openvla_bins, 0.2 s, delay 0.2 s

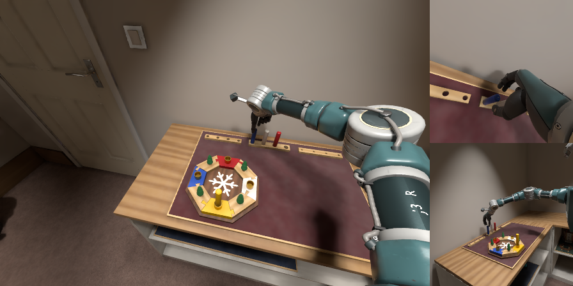R 186 -75 768, -1 72 70, 46 -61 64, 42, tips 15 19 124, 24 75 125, 7 75 125, -10 40 66, -21 39 60. Base. Camera 608, 0 -72 -70

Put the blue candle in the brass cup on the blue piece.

128 134 133 128 128 128 77 128 130 128 128 126 128 128 125 128 128 128 128 128 128 128 128 128 128
